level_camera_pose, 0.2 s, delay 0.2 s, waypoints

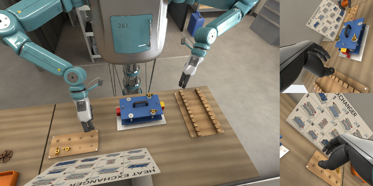R -209 596 292, 0 100 1, 15 1 -99, 32, tips 15 23 125, 24 70 125, 6 70 125. L 226 520 479, 0 100 -1, 43 1 90, 32, tips 15 -23 124, 24 -70 125, 7 -70 125. Base. Camera 733, 1 79 62, 100 -2 0
R448649323500600501515501401032t500500500i500500500m500500500 L556630370500600499543501590032t500500500i500500500m500500500 B500500500

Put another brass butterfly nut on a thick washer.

R435656315500600500526500404032t499500500 Li500501500
